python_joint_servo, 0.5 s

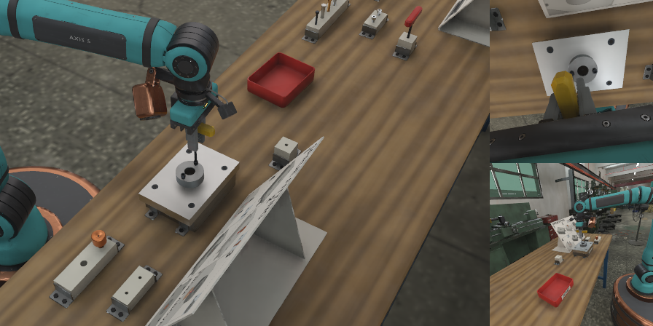R joints -43 -6 101 0 85 -166, 456 366 152, 0 -1 -100, 48 -88 1, 17. Camera 1228 -81 1041, -55 41 -73, 58 81 2
arm.servo_j([-0.749, -0.098, 1.766, -0.006, 1.475, -2.892])
arm.gripper.move(0.017)

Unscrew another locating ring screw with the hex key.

arm.servo_j([-0.741, -0.100, 1.754, 0.006, 1.489, -2.056])
arm.gripper.move(0.001)
